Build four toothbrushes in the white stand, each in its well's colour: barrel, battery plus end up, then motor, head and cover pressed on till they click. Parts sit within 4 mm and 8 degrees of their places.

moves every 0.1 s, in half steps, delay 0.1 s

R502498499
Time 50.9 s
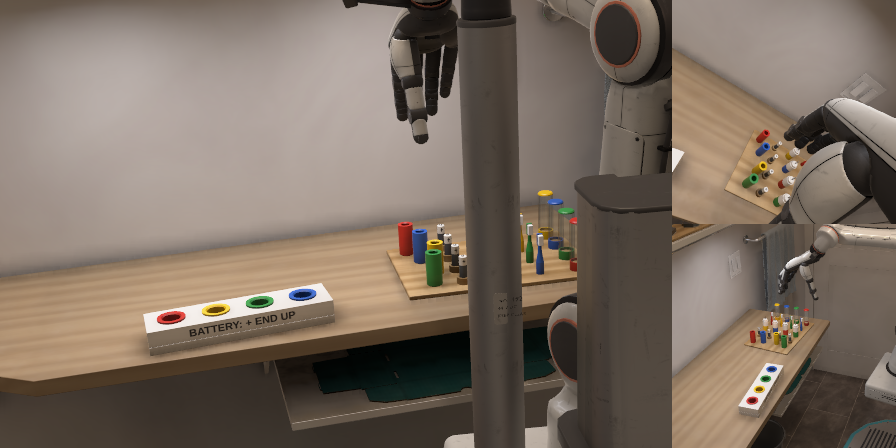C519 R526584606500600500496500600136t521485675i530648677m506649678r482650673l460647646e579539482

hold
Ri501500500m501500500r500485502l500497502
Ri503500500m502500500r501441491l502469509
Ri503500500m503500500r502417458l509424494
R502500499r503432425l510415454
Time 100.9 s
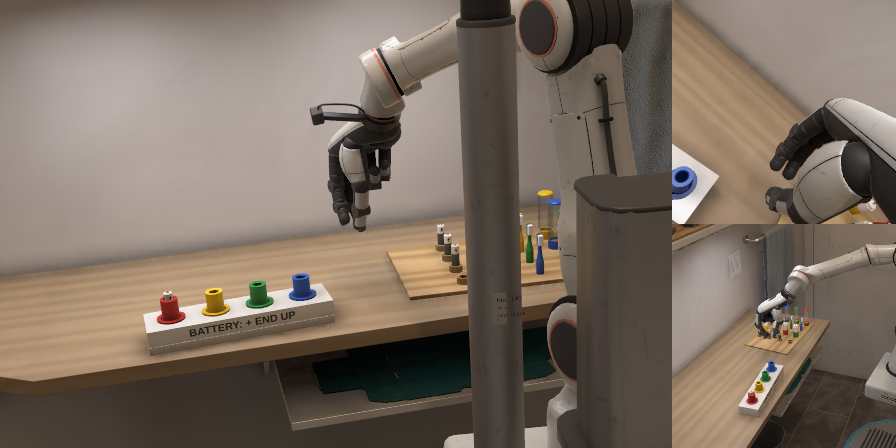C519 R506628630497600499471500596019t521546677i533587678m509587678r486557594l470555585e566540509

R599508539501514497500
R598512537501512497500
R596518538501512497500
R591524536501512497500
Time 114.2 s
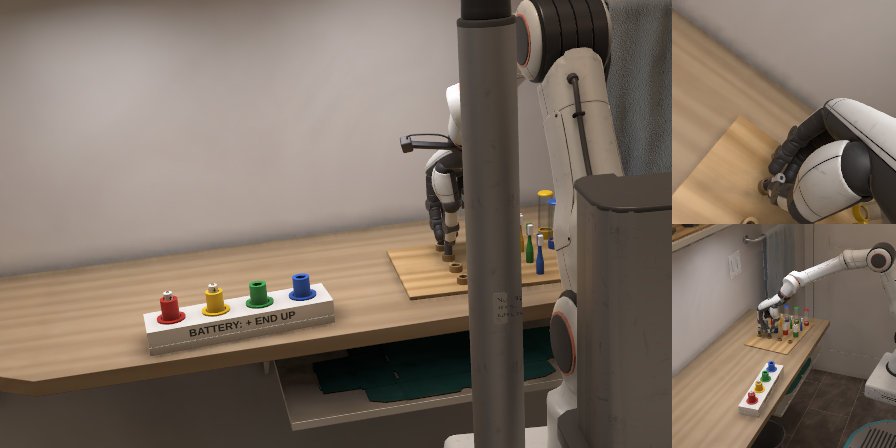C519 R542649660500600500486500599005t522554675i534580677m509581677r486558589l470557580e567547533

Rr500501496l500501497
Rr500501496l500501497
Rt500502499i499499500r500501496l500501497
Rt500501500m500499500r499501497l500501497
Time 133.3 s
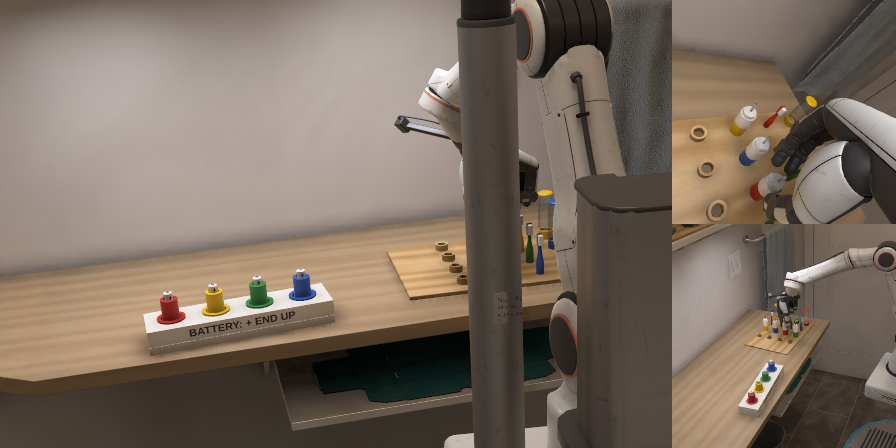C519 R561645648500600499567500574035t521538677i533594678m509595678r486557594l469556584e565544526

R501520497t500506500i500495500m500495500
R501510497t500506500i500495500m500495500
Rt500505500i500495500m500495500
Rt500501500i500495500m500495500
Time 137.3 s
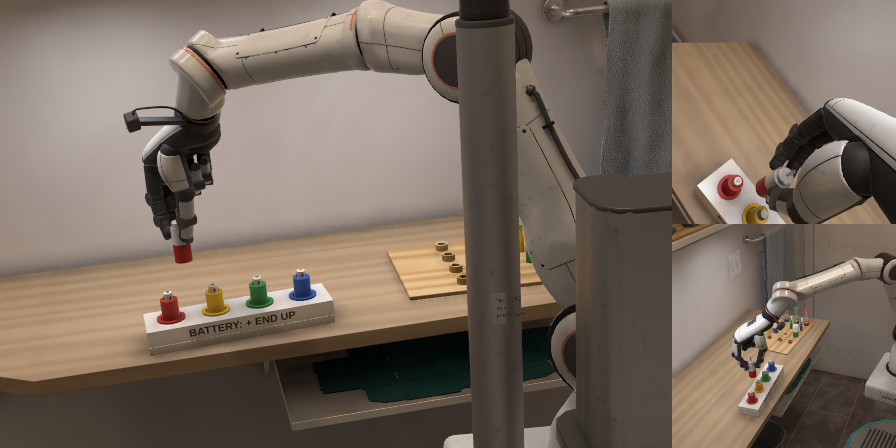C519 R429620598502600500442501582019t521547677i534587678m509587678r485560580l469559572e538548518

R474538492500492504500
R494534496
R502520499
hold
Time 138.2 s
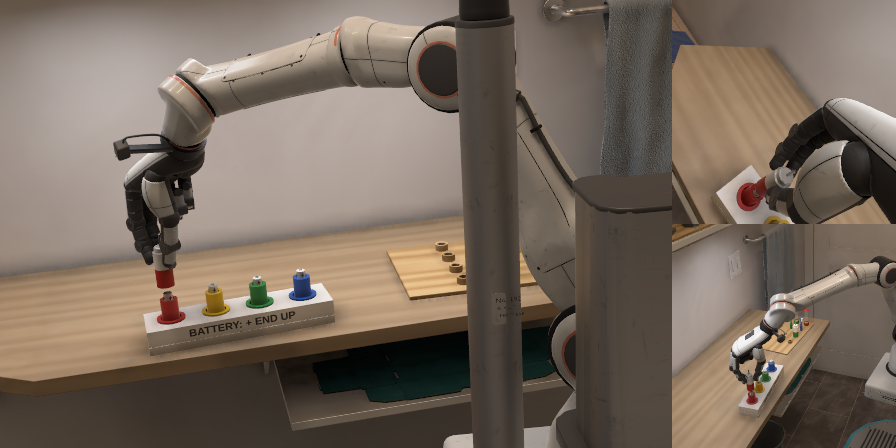C519 R425627597500600500440500580019t521547677i534587678m509587678r485560580l469559572e536550519

R504516498
R502512499
R504512498
R503514497
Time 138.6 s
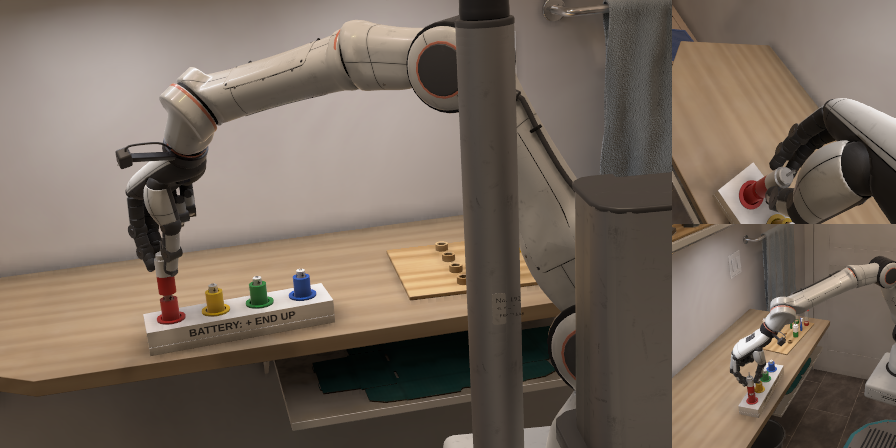C519 R425630597500600500440500580019t521547677i534587678m509587678r485560580l469559572e536550519

hold
hold
hold
R504504498t502515496i499493498m499492497
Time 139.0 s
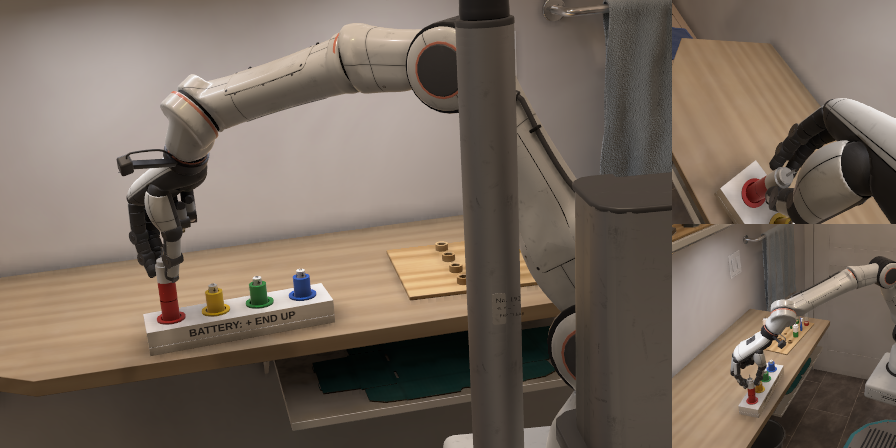C519 R425632597500600500440500580019t521547677i534587678m509587678r485560580l469559572e536550519

R504512498t503526491i498487496m499487494r500500501l501499501
R504516498t505536486i497483494m499483492
R504522498i497483494r500501500
R505528498i497482494m499483492r500501499l500501499
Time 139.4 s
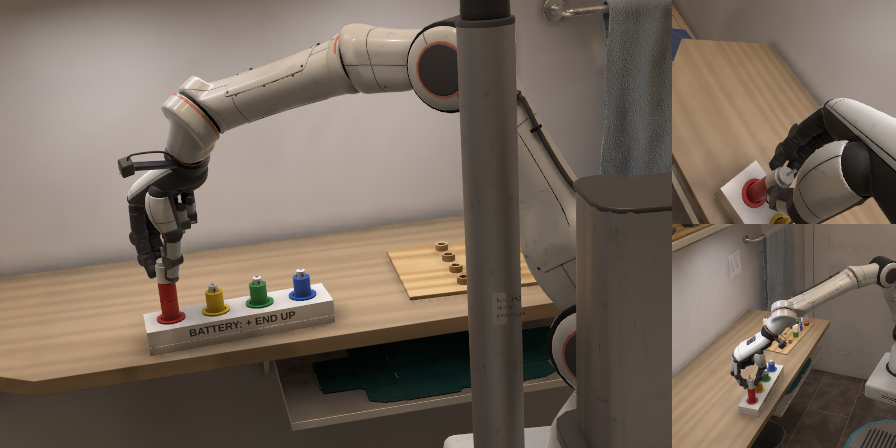C519 R425633597499600500440499580017t521548676i534586678m508586677r486560581l469559573e536550519

R505534496t504536486m499484493
R505540496i497483494
R505544498
hold
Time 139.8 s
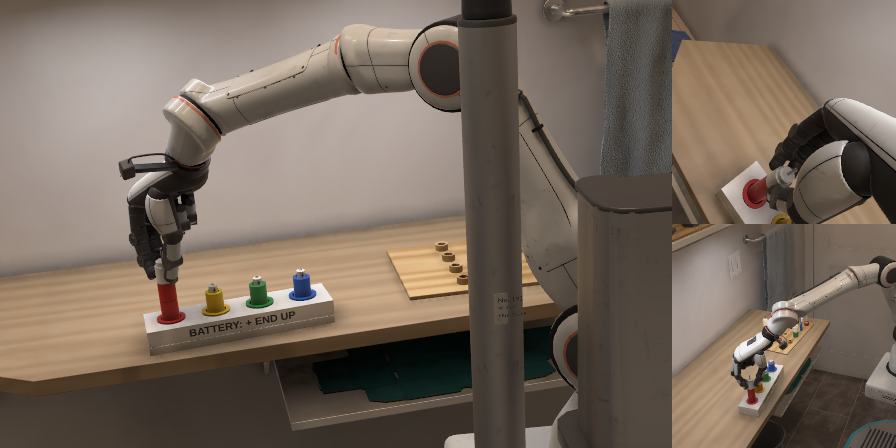C519 R425633596498600501439498580016t521548676i534586678m508586677r486561580l469560572e536550519

R507542497
hold
hold
R504532500
R504522500t503527490i498487495m500488495
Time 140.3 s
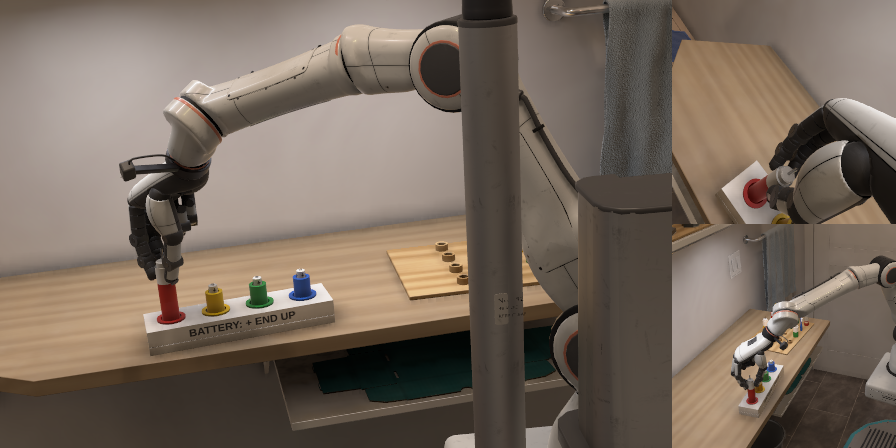C519 R425633596498600501439498580016t521549676i534586678m508586677r486561580l469560572e536550519

R504512500t501509498i499496499m500496499
R503504501t500499500i500501500m500501500
R503502501t500499500i500501500
Rt500499500i500502500m500501500
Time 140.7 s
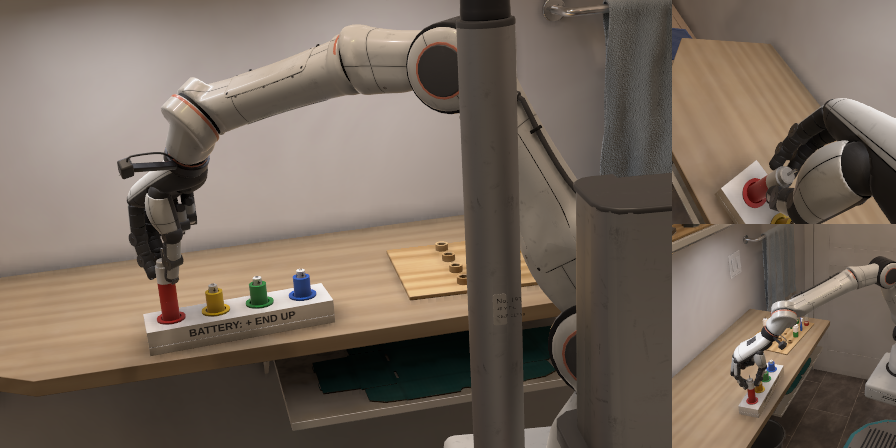C519 R425633597500600500440500580020t521546676i534588678m508588677r486561580l469560572e536550519

Rt500499500i500502500m500502500
R504498498t500499500i500502500m500502500
R502480499t500493500i500505500m500507500r500499502l501497503
R502460499m501506500r500497509l500498504
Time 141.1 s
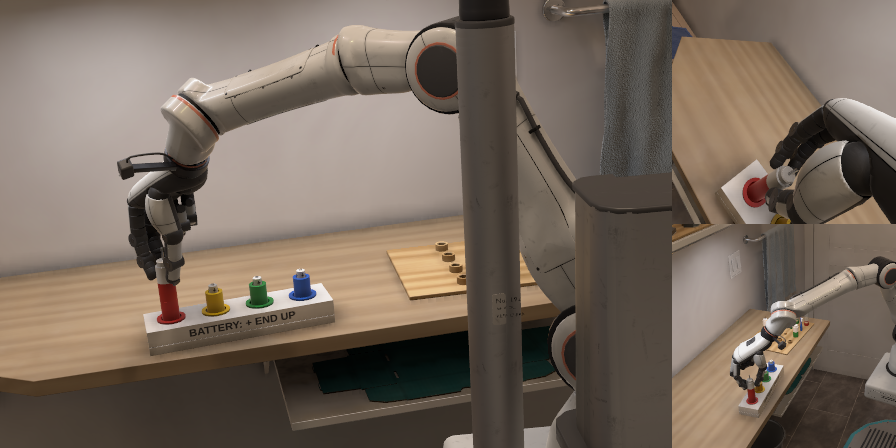C519 R425633597500600500440500580024t521545676i534590678m508590677r486561580l469560572e536550519

R502442499m501503500r500499507l501497508
R504438498m501500501r500499504l501500505
R511452504r500500503l501500503
R520472511500504500500l500500502
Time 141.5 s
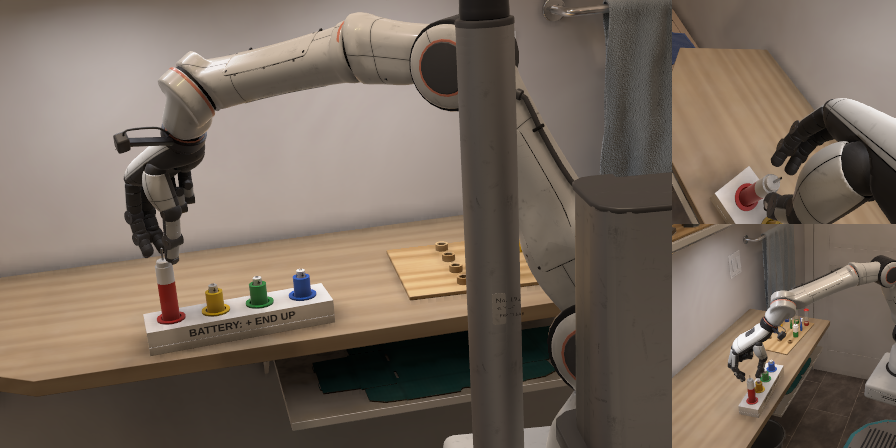C519 R425623597500600500440500580034t521539676i534594678m509595677r486559587l469556580e537549518

R541486523500510500500r500500503l500500502
R560494532500512500500r500500503l500500502
R577498544500516500500i499500500r500500503l501500502
R586500551499520498500r500499502
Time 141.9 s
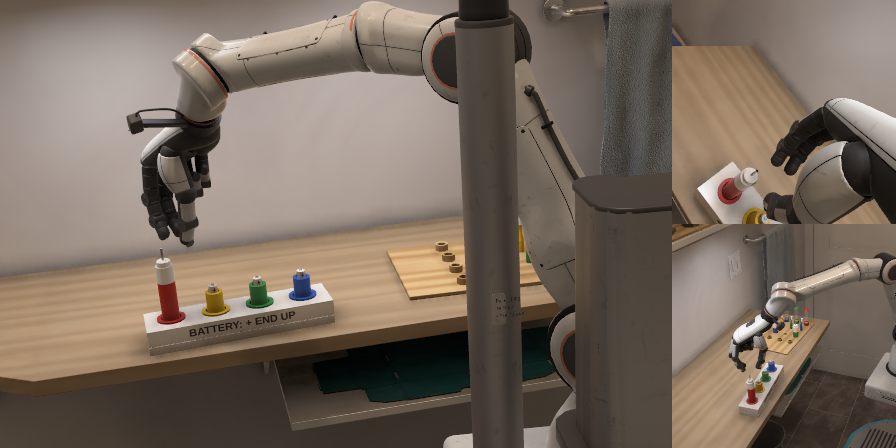C519 R433619602499600500444500583034t521538676i534594678m509595678r486558591l469557582e541547517

R592500553499520498500r500499502l501499501
R591500551502520499500l500499501
R591500551502520499500
R591500551501520497500
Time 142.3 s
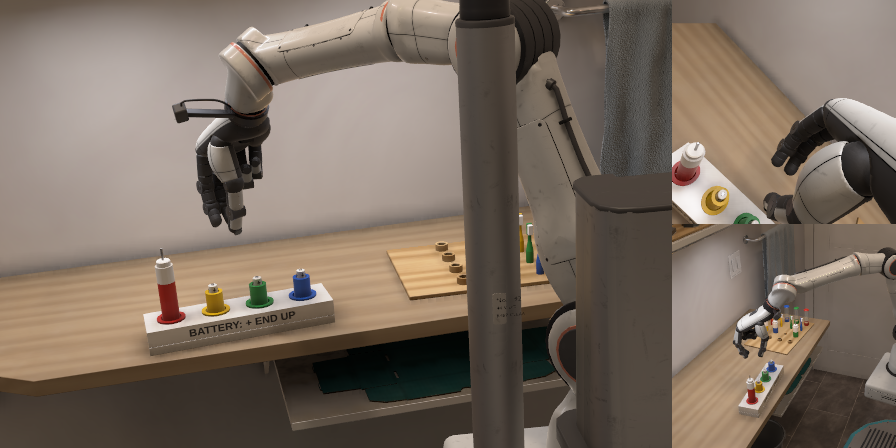C519 R455619615499600500459500591034t521538676i533594678m509595678r486557594l469556584e550544517

R591500551499520498500
R592502553499522498500
R590502554501520497500
R589502552501520497500
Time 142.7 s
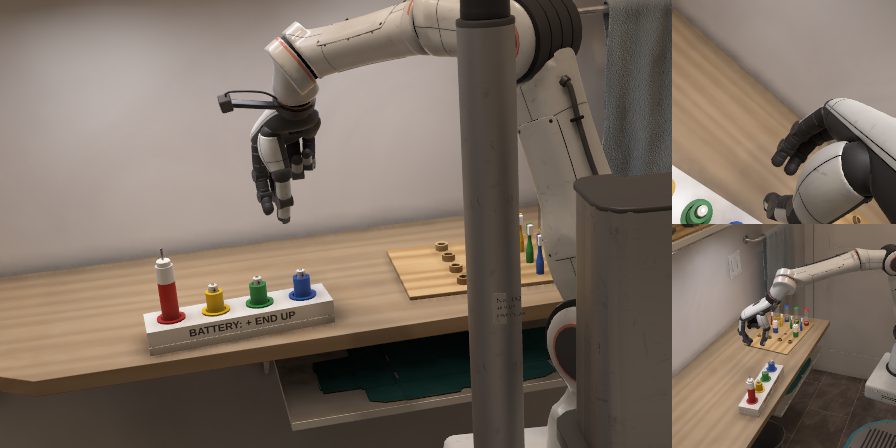C519 R472620625499600499472501596034t521538676i533594678m509595678r486557594l469555584e554543517

R592500553501520497500
R591500551501520497500
R592502553502520499500
R589502552502520499500
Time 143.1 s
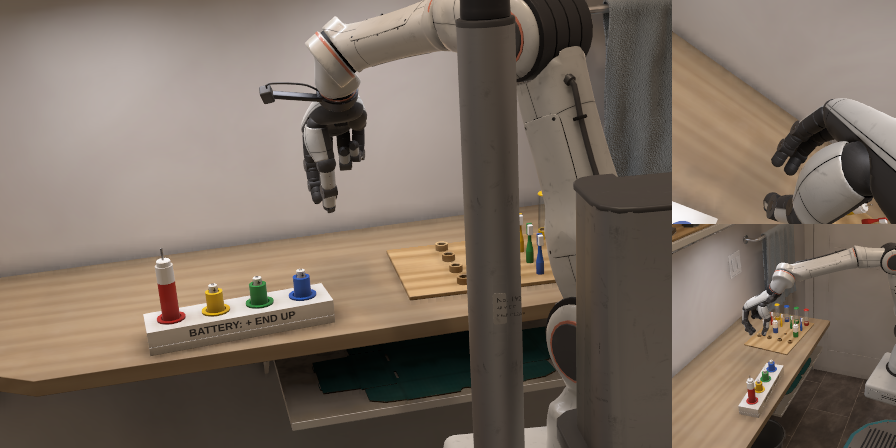C519 R494620638499600499489501599034t521538676i533594678m509595678r486557594l469555584e558543520

R591502551501522497500
R589500552501520497500
R589502552502520499500
R591502551502520499500
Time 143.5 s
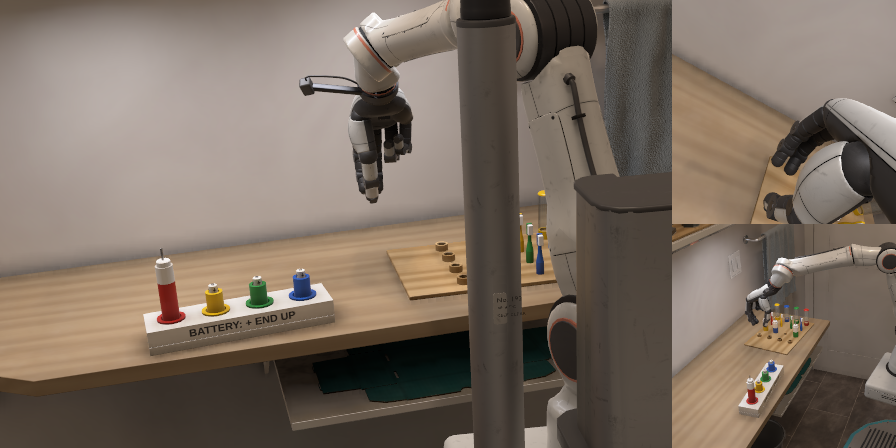C519 R511621649499600499502501600034t521538676i533594678m509595678r486557594l469555584e560544523

R591502551501520497500
R591502551501520497500
R589504552502520499500
R591508551502522499500
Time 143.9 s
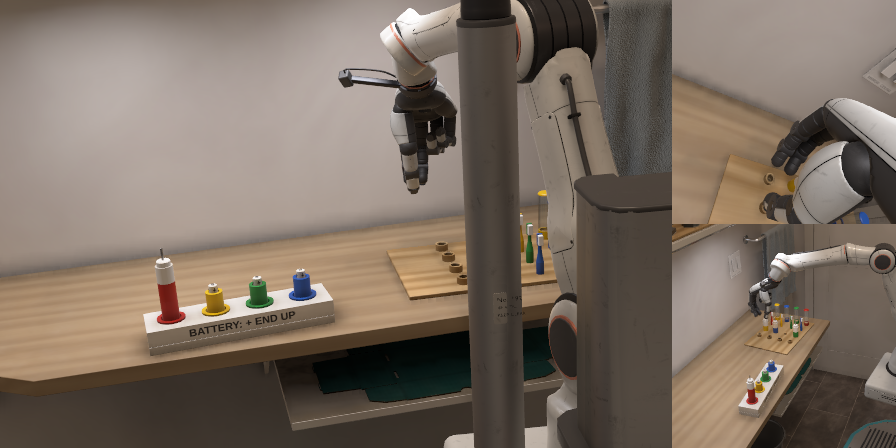C519 R531622661499600499517501598034t521538676i533594678m509595678r486557594l469555584e562546530

R588516550501520497500
R583524548501518497500
R572534542504516498500
R553542531504512498500
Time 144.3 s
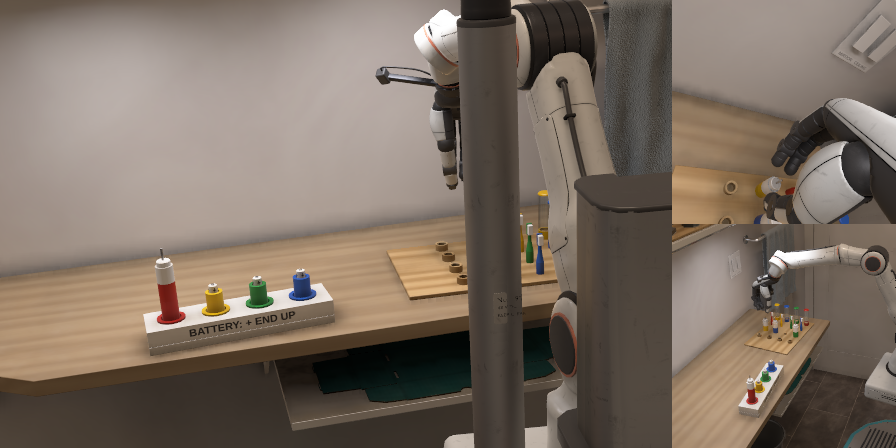C519 R550626672500600498532502595034t521538676i533594678m509595678r486557594l469555584e564550539

R529540516502508499500
R513534505
R504518498
hold
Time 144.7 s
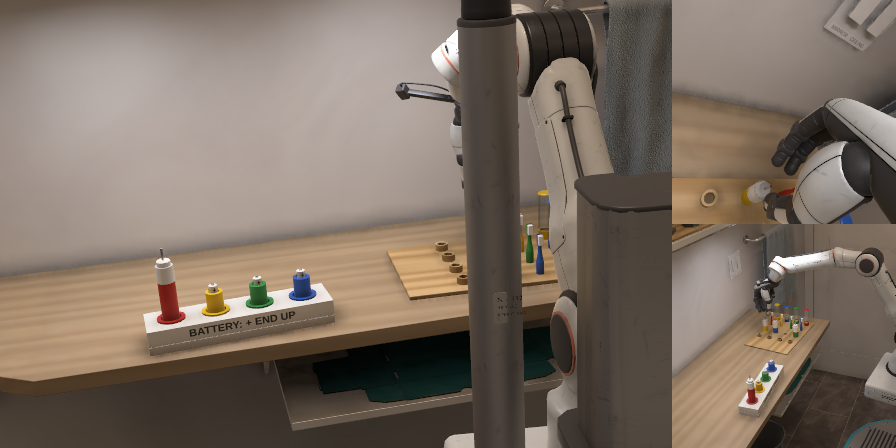C519 R558635677499600499538501592034t521538676i533594678m509595678r486557594l469555584e566553544

hold
hold
hold
R499508498
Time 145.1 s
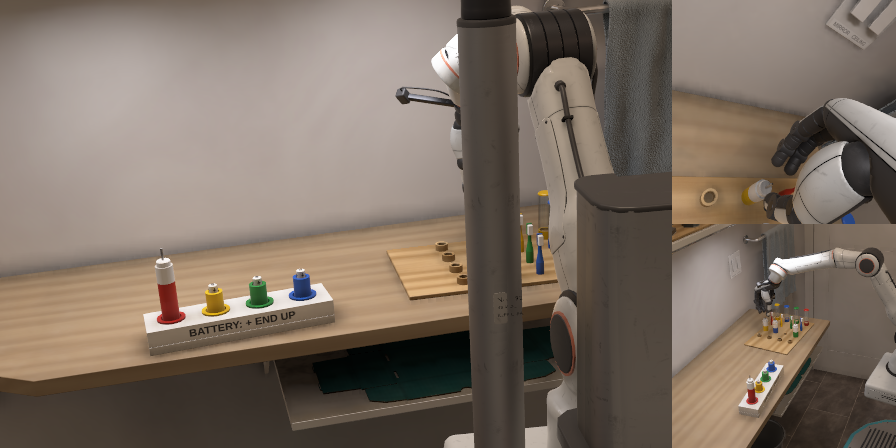C519 R558635677500600500538500592034t521538676i533594678m509595678r486557594l469555584e566553543

R498520496
R498532496
R501536497
R501538497
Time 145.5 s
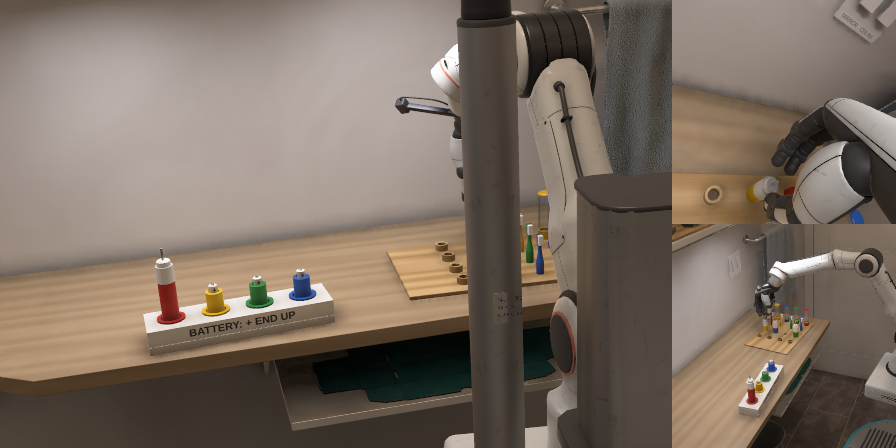C519 R557641677500600500538500592034t521538676i533594678m509595678r486557594l469555584e565553544

R501536497t501502500i500498500m500497500
R501530497t501504500i500496500m500495500
R501520497t500504500m500494500
R501508497t500504500i500496500m500494500
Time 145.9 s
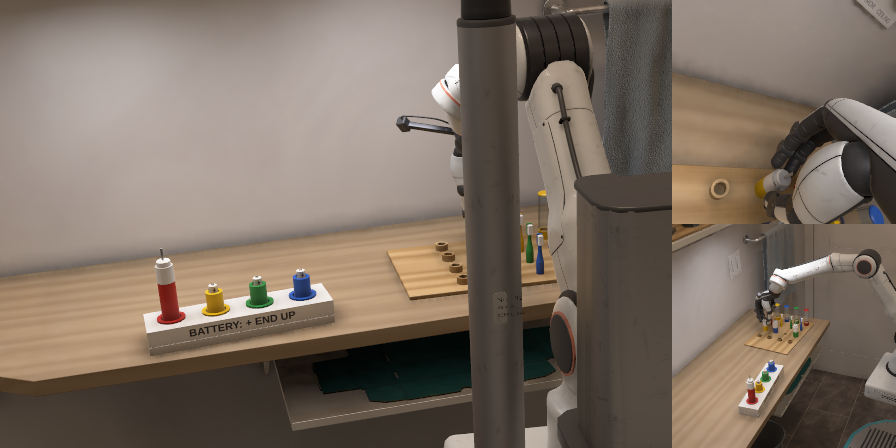C519 R557649677500600500538500592027t521542676i533591678m509590678r486557594l469555584e565555546

Rt500503500i500496500m500494500
Rt500503500i500496500m500494499
Rt500499500i500496500m500500499
R502498499i500496500
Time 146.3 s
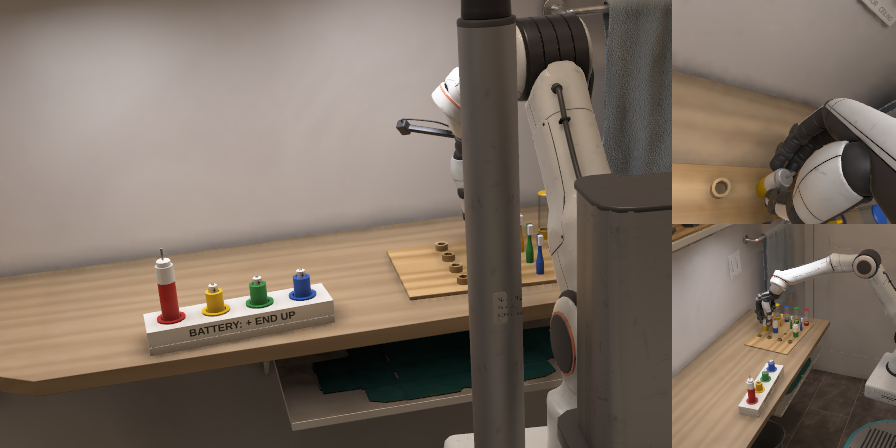C519 R557649677500600500538500592022t521543677i533586678m509586678r486557594l469555584e565555546

Rt500502500i500501500m500499500
Rt501507498i500499499m500496499r500500499l501500499
Rt501509498m500495499r500500496l501501496
R501496497t501509498i499496499m500495498
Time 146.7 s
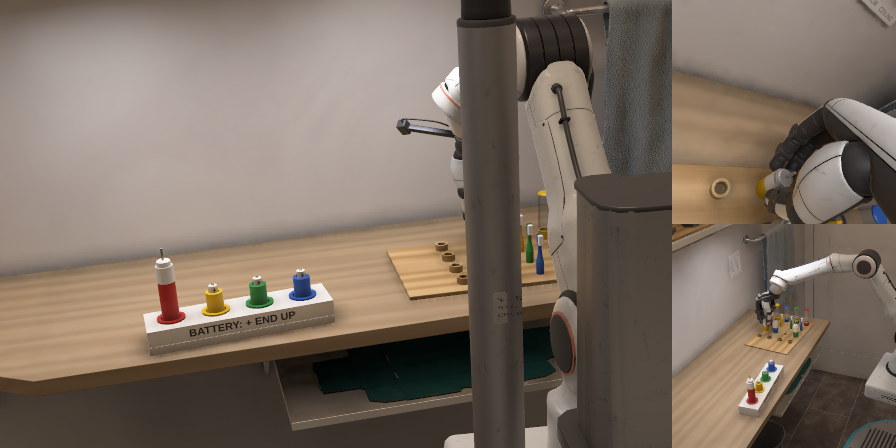C519 R557649677500600500538500592021t522544676i534586678m509586678r486557593l470555584e565555546

R501480497t500508498r500500496l501501496
R498460496r500500496l501501497
R487446490500496500500t500509498m500494498r500500496l501501497
R471442480500492500500i500496499r500501496l500501497
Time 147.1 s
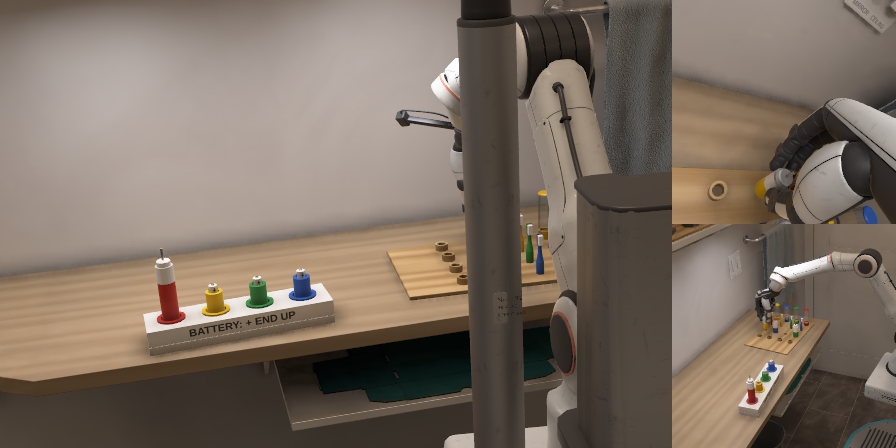C519 R556642676500600500537500593020t522544676i533586678m509585678r486557587l470557578e565553544

R450446466500488500500r500501496l500501497
R430452450500484500500t500510498r500501496l500501497
R418460445500480500500r499501496l500501497
R416466444500478500500t500511497i499496498m499493497
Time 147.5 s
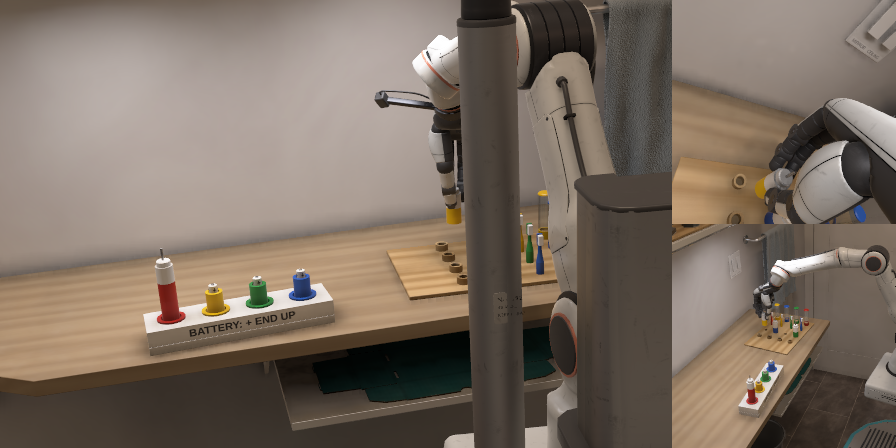C519 R542632667500600501526499596019t522545677i534586678m509585678r486558582l470559574e563548534

R413470443498478501500r499502498l500501498
R412474441498480501500
R412478441498480501500r500502499
R414480440498478501500
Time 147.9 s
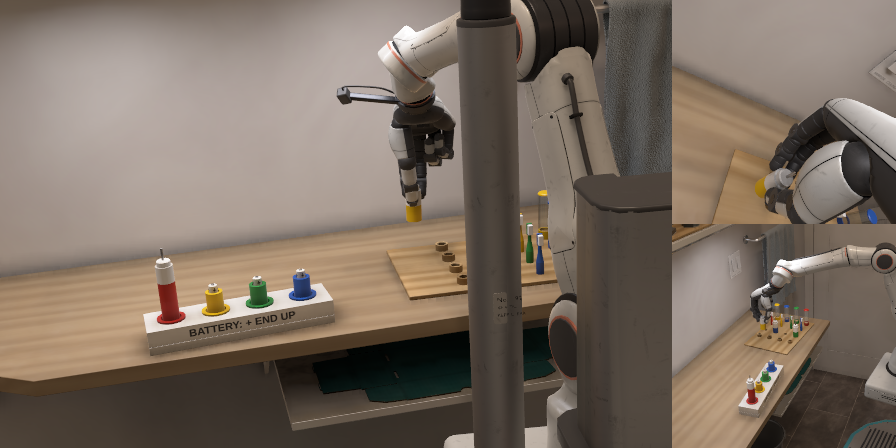C519 R525627656501600501513499599019t522545676i534586677m509585678r485560580l469560572e561545527

R414480440498478501500
R412478441499478503500
R412482441496478502500
R415482442496478502500
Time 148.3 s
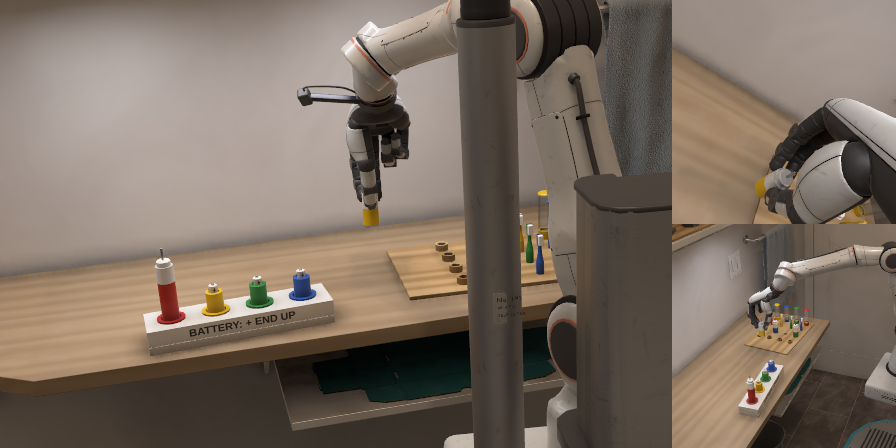C519 R503622641501600500494500600019t522545676i534586677m509585678r486561580l469560572e559543519

R413484443499478503500
R411482439499478503500
R412484441499480503500
R412486441499480503500
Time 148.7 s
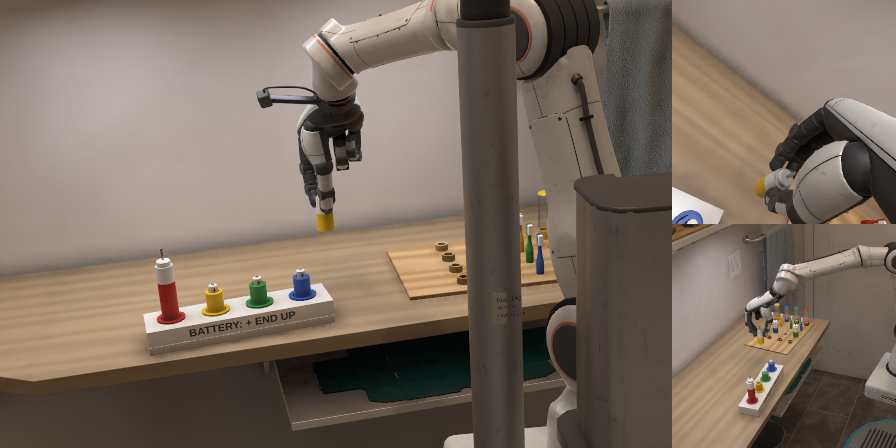C519 R486619630501600500480500598019t522545676i534586677m509585678r486561580l469560572e558542516

R415488442498478501500
R413490443498478501500
R412494441499478503500
R412496441499478503500
